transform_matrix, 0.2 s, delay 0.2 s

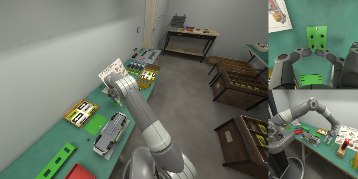R 600 413 44, -1 -1 -100, -48 -88 2, 9, tips 0 -18 158, 30 123 158, 0 15 160, -30 125 157. Base. Camera 21 163 812, 70 5 -71, 8 -100 0
matrix: 0.877 -0.481 -0.010 0.600 -0.481 -0.877 -0.014 0.413 -0.002 0.017 -1.000 0.044; gripper: 0.009; thumb: 0.000 -0.018 0.158; index: 0.030 0.123 0.158; middle: 0.000 0.015 0.160; ring: -0.030 0.125 0.157
base: 0.000 0.000 0.000

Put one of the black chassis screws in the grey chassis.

matrix: 0.880 -0.474 -0.007 0.601 -0.474 -0.880 -0.021 0.413 0.003 0.022 -1.000 0.022; index: 0.030 0.125 0.157; middle: 0.000 0.015 0.161; ring: -0.030 0.125 0.156
